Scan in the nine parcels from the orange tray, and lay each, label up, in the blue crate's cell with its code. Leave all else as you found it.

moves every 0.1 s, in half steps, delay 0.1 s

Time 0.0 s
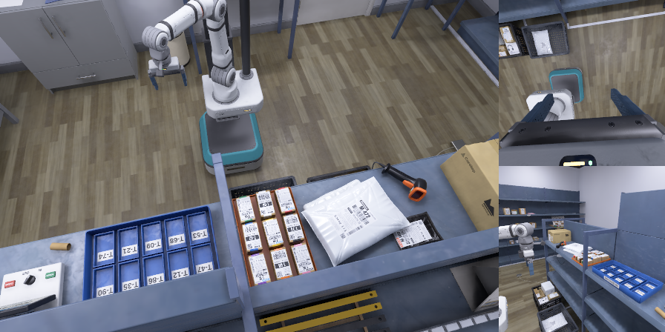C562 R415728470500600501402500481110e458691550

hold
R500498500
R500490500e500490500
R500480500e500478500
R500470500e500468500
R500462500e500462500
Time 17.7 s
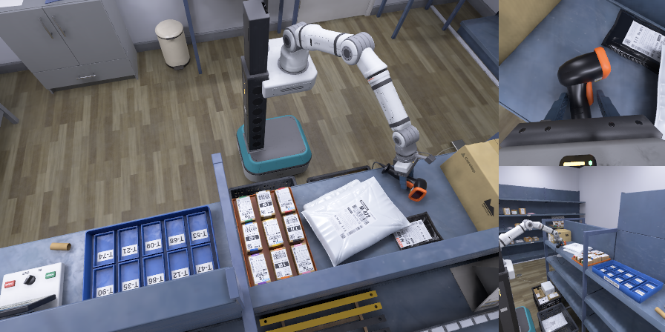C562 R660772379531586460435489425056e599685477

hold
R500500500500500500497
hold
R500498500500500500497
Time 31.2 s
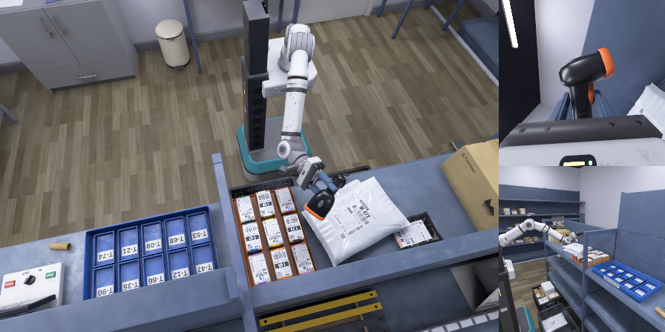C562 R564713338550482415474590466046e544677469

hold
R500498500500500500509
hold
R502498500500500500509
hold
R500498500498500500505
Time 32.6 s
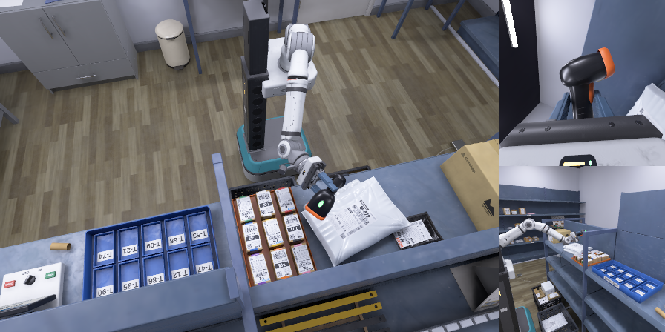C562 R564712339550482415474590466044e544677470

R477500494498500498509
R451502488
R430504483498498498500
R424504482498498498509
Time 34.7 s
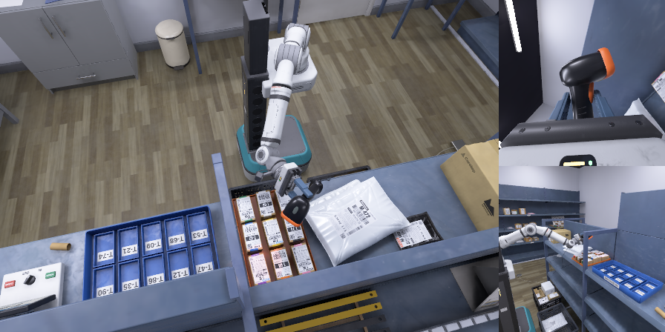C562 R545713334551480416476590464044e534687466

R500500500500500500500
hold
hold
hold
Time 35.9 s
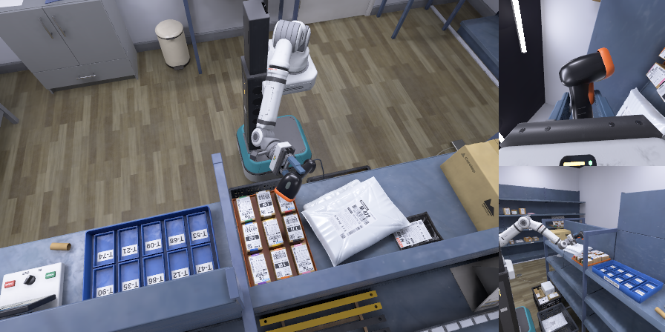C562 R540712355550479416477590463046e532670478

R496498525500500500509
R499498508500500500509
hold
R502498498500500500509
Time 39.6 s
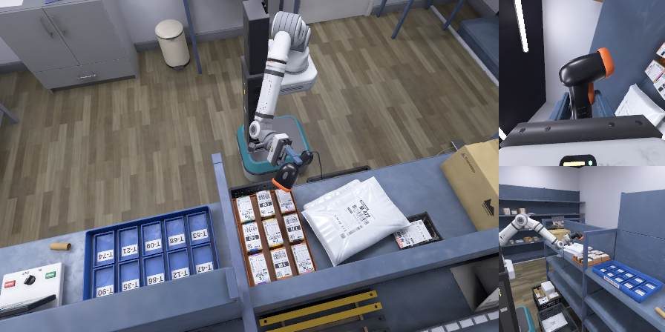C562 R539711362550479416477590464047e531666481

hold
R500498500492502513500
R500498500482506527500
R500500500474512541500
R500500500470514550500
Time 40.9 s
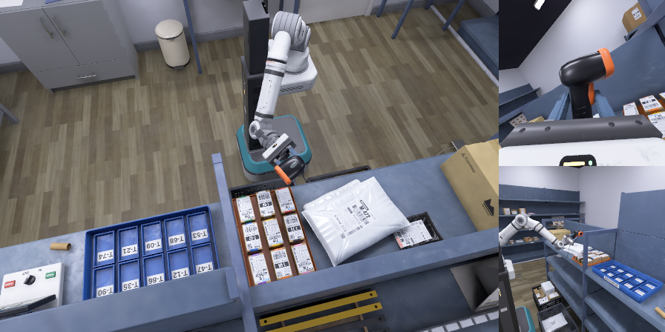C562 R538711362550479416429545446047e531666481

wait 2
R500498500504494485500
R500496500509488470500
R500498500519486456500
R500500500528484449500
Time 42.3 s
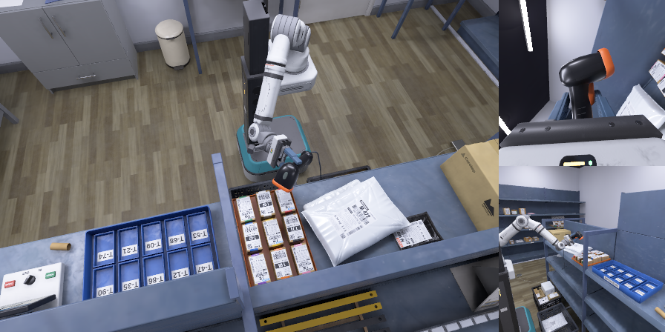C562 R538711361551475418480589460047e531668480

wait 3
R498498500
hold
R500498502
hold
hold
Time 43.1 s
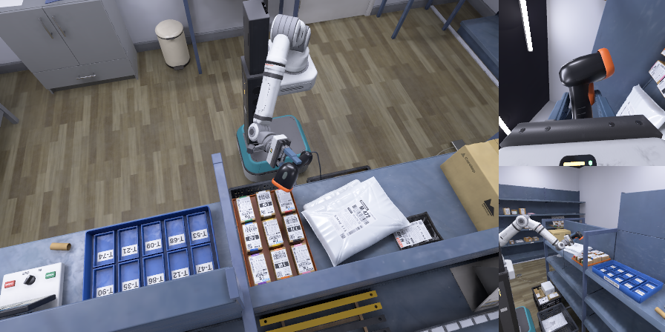C562 R538711362551475418479589460047e530668480

R500498500500500500505
hold
hold
R500498500500500500505
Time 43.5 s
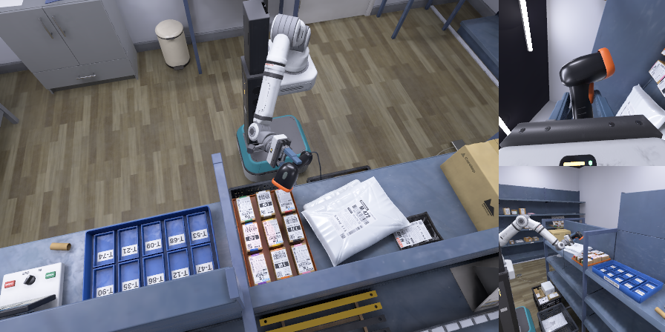C562 R538711362551475418479589460044e530668480

hold
R500498500500500500505
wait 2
R502500502492504511509
R504500501484508525500
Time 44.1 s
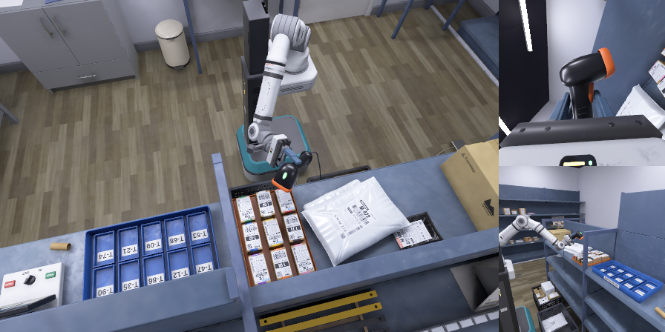C562 R538711361551475418479589460044e530667480

R508500501481510532500
R511500502481510532509
R513500504481508530500
R515500504481508530509
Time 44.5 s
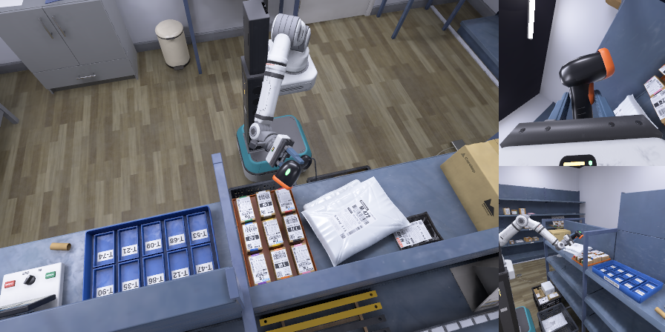C562 R539711362551476418459577452046e531667480

R517500503481510532500
R519500505481510532509
R521502507481510532500
R521504505483508529509
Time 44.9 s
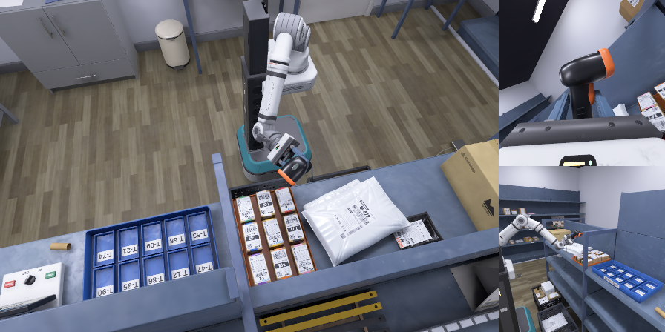C562 R543711363551476418440558445046e533666480

R523502504487506520500
R523500506494504511509
R523500506500500502500
R521500507505498493509
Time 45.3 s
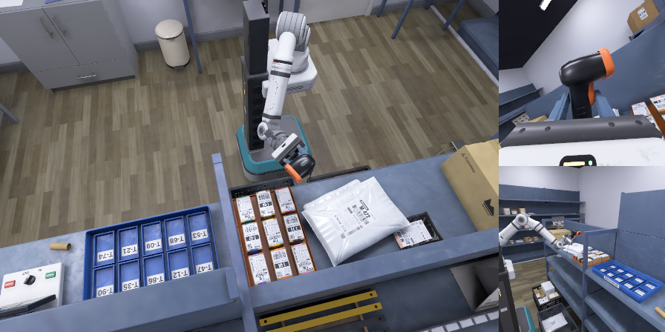C562 R548712364551476418429543444047e535665481

R521502505511494482500
R523502504516492473500
R521502505519490470500
R519502505519490470500
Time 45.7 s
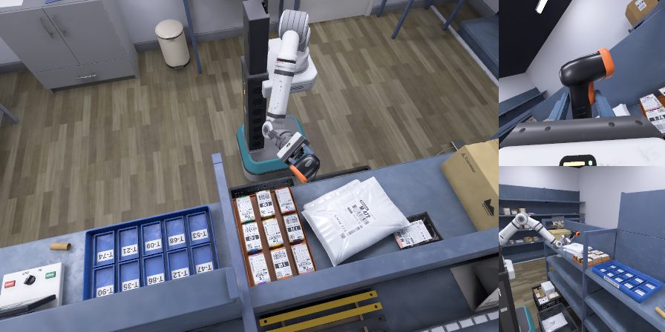C562 R552713365552476418437555445047e538664481

R517502505519492470500
R517502503519492468500
R515500504519490468500
R511500502519490468500
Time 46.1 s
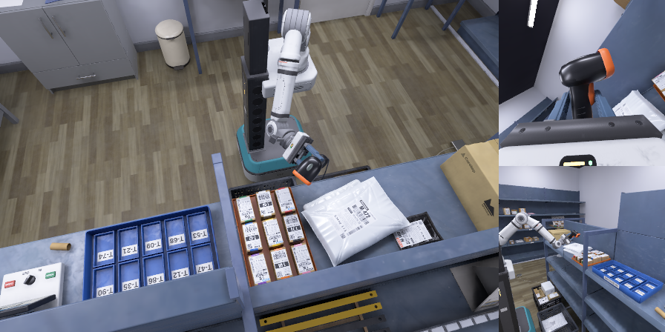C562 R556713366551477417455575451047e539663481

R507498503519490470500
R506498501518492473500
R502498502511496482500
hold
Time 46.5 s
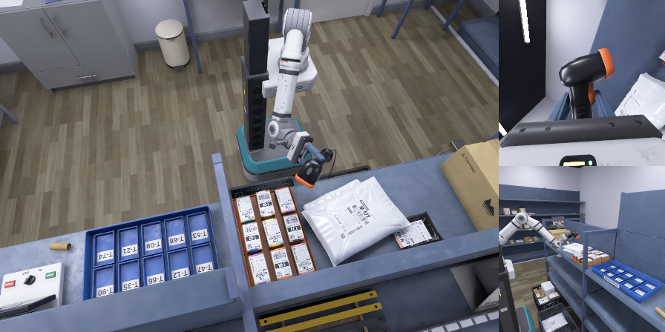C562 R558713366552477418476589460047e540663482

hold
hold
hold
R502500500500500500505
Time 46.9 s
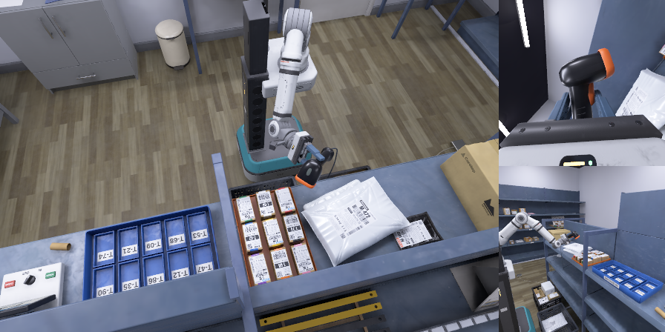C562 R558713366551477417479590462047e540663482

hold
R500498500500500500505
hold
hold
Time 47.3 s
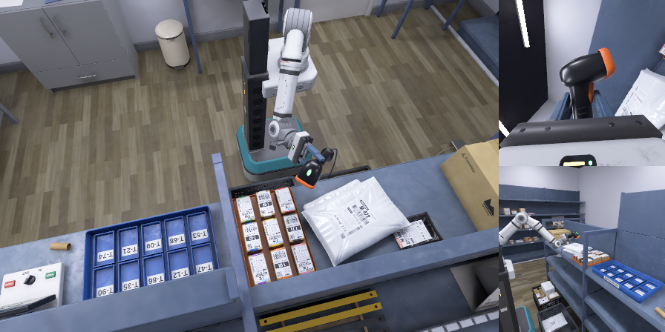C562 R558713366552477417479590462044e540663482

hold
hold
hold
R502500500492504511509
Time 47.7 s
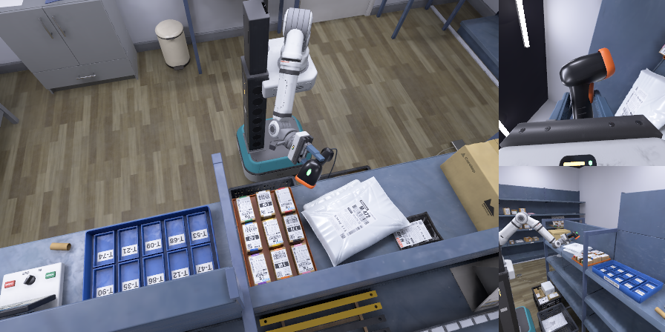C562 R558713366551477417479590462044e540663482

R504500501484506525500
R507498503481508532500
R509498503481508532509
R512498502481510530509
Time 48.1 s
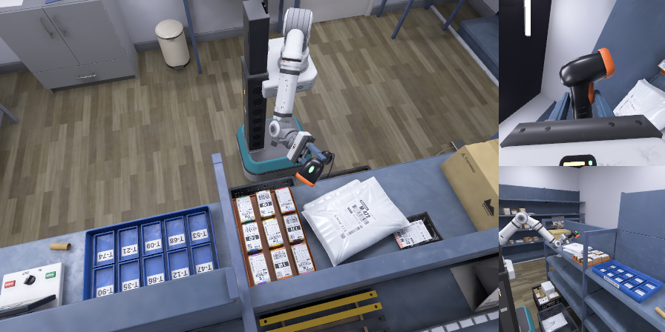C562 R559713366552477418462580454045e541663482

R515500504481510530509
R517498505479508532509
R517496505479508532509
R519498503481508530509
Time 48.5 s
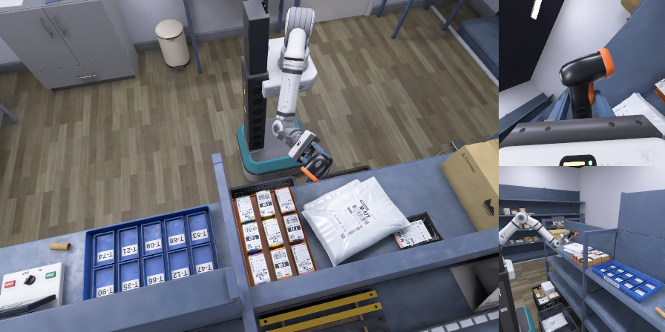C562 R562713367552477418442561446046e542662482

R521498505482508527500
R523498506487506520509
R523498506492504511500
R521498505498502502509
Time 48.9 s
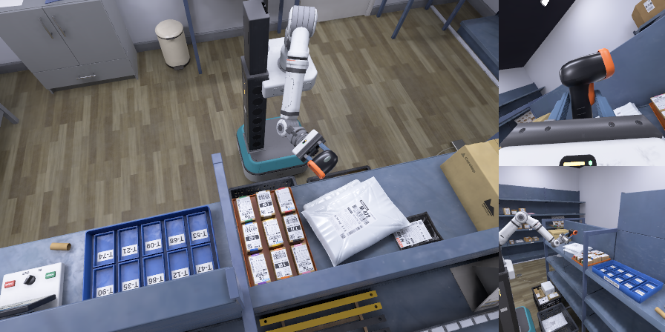C562 R566713368552477418430544444047e544661483

R521498505503498493500
R521496507509494482509
R521498505516492475500
R521498505519490470500
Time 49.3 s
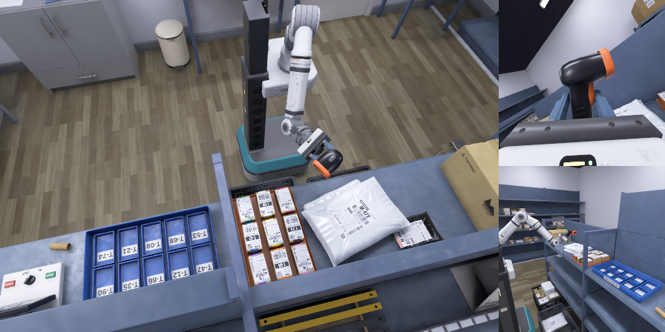C562 R571713369552476418435552444047e547660483

R519498505519490468500
R517498505519490468500
R515498504519492470500
R512498502519492470500
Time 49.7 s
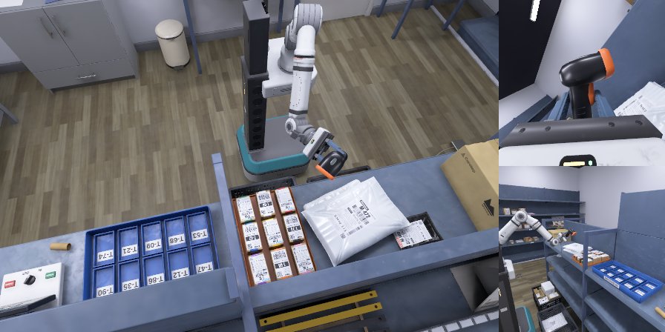C562 R575713370552477418453572449047e549660484

R511498502519490468500
R507498503519490468500
R504498501517492471500
R502498502511494482500
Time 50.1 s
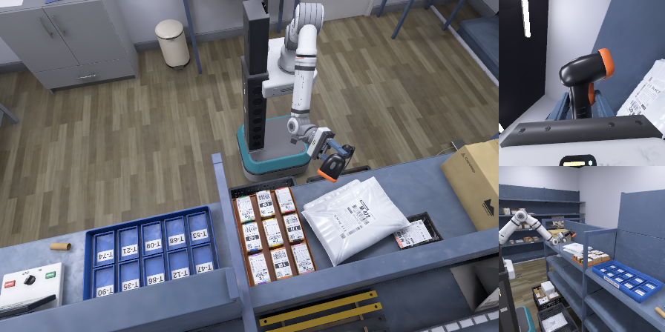C562 R576712370552477418474587459047e550659484

hold
R500500500
hold
hold
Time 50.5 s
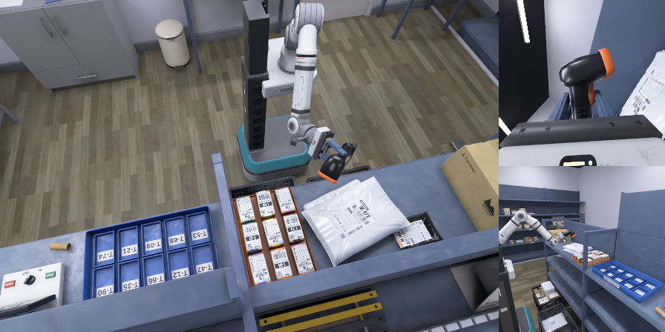C562 R577712370552477418480590461047e550659484

hold
hold
R500498500500500500505
hold
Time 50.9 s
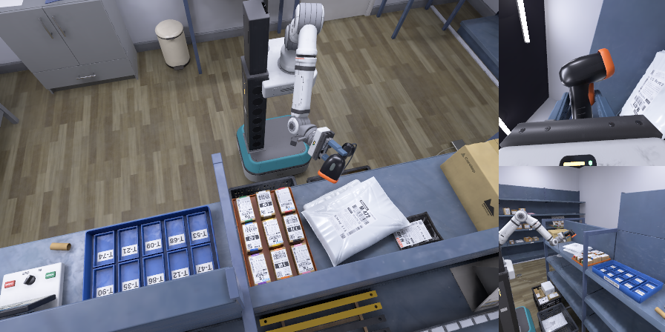C562 R577712370552477418480590461047e550659484

hold
R500498500500500500505
hold
hold
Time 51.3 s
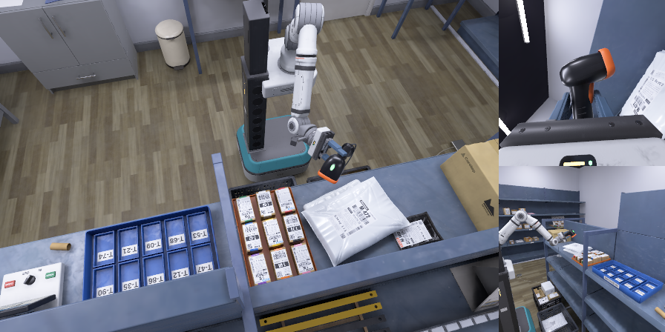C562 R577712370552477418480590462044e550659484

hold
hold
hold
hold
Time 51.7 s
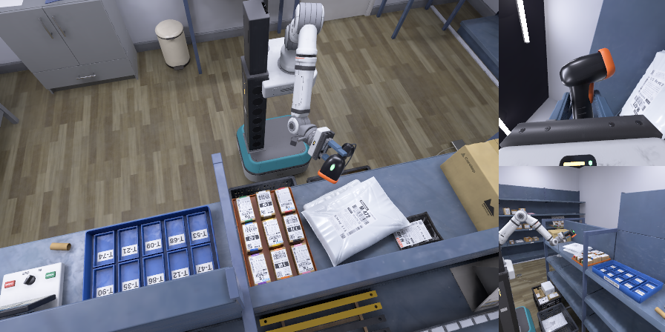C562 R577712370552477418480590462044e550659484

R501500504490504512509
R499500506482508525500
R499500508481510530500
R498500512481510530509
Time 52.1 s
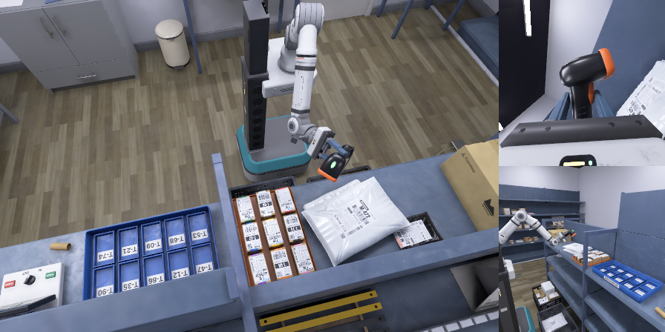C562 R577712371552476418468583455045e550659484

R497500519481510532500
R495498521481510532509
R494498523479508530500
R494500525479508530509
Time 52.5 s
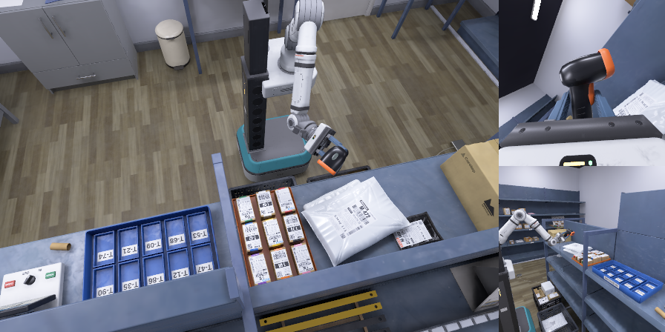C562 R576712375552476418447567448046e550657486

R492502528481510530500
R493500532481510530509
R493500532485506521500
R493500532494502511509
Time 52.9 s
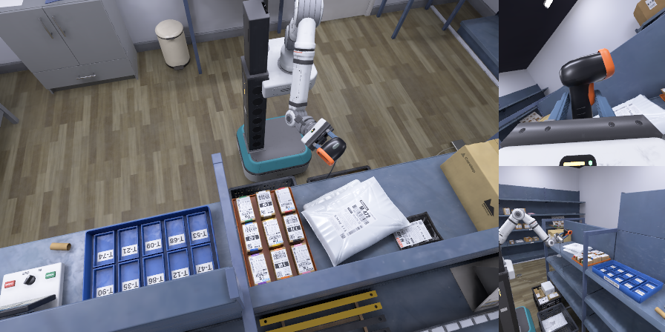C562 R574713381552476418431545443047e549655488

R493500532498500502500
R493500534503498493509
R493500532509496482500
R493500530516492473500
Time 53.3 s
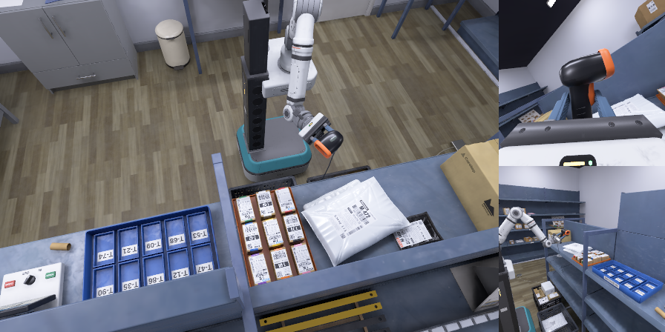C562 R573713388552475418432546443047e548653492

R495500529519490470500
R494500527519490468500
R496500523519490468500
R495500521519490468500
